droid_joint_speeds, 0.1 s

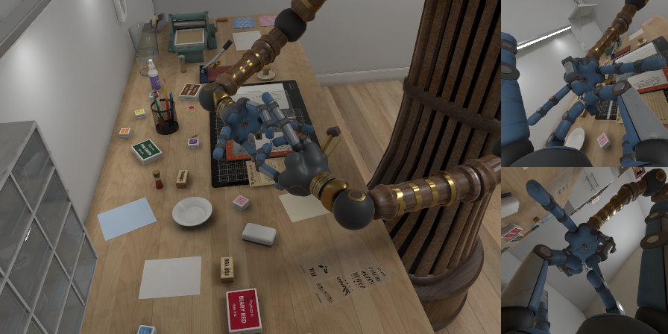R joints 69 37 -94 85 130 -69 -107, 604 -67 211, 0 100 0, -17 0 99, 19, tips 0 -20 163, 140 0 163, 1 19 163, -143 0 161. L joints 49 16 -65 87 103 -74 11, 604 -67 210, 0 -100 0, -99 0 12, 7, tips 0 13 163, 141 0 162, 1 -14 163, -141 0 162. Torso joints 426. Base. Camera 1074 587 809, -41 -65 -64, -83 56 -5

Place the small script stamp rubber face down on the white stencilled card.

[0.00, 0.00, 0.00, 0.00, 0.00, 0.00, 0.00, 0.98, 0.000, 0.000, 0.000, -0.014, 0.000, 0.009, 0.000, 0.000, 0.000, -0.022, 0.000, -0.018, 0.00, 0.00, 0.00, 0.00, 0.00, 0.00, 0.00, 0.98, 0.000, 0.000, 0.000, 0.000, 0.000, 0.000, 0.000, 0.000, 0.000, 0.000, 0.000, 0.000, 0.000, 0.000, 0.000, 0.00]
